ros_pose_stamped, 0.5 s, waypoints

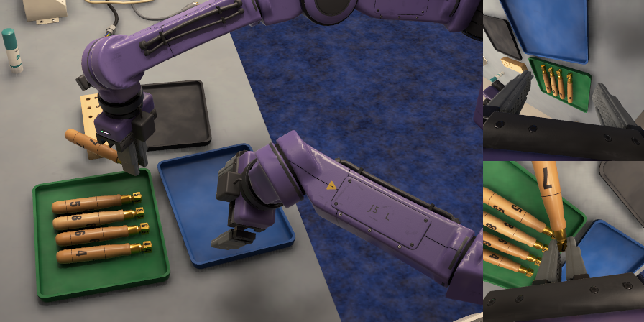R 665 -345 81, -6 -2 -100, -82 -56 6, 13. L 595 -120 150, 17 -59 -79, 44 76 -47, 94. Camera 901 636 976, -30 -68 -67, -91 41 -1
right_pose: {position: {x: 0.6646, y: -0.3446, z: 0.0807}, orientation: {x: 0.883, y: -0.467, z: -0.022, w: 0.025}}
right_gripper: {position: 0.0129}
left_pose: {position: {x: 0.5945, y: -0.1195, z: 0.1499}, orientation: {x: 0.191, y: 0.927, z: -0.285, w: 0.151}}
left_gripper: {position: 0.0937}

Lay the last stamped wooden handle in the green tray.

right_pose: {position: {x: 0.6639, y: -0.3593, z: 0.0748}, orientation: {x: 0.966, y: -0.256, z: -0.007, w: 0.014}}
right_gripper: {position: 0.0000}
left_pose: {position: {x: 0.5946, y: -0.1194, z: 0.1497}, orientation: {x: 0.191, y: 0.927, z: -0.285, w: 0.151}}
left_gripper: {position: 0.0940}
